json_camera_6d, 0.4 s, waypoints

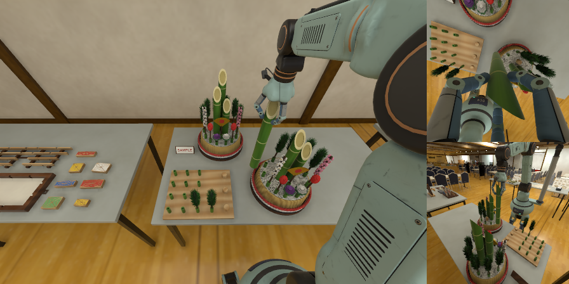R 203 -93 580, 1 62 78, 98 14 -12, 36, tips 0 -24 146, 24 14 146, -23 13 146. Base. Camera 817, 0 -68 -73
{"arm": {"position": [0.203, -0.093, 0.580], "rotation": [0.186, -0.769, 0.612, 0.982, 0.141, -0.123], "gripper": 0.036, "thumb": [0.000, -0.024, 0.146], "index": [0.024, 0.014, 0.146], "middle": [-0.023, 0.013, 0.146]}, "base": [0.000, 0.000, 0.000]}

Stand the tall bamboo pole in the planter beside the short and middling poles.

{"arm": {"position": [0.354, -0.104, 0.573], "rotation": [-0.066, -0.781, 0.621, 0.998, -0.043, 0.052], "gripper": 0.021, "thumb": [0.000, -0.010, 0.140], "index": [0.005, 0.003, 0.138], "middle": [-0.005, 0.003, 0.138]}, "base": [0.000, 0.000, 0.000]}
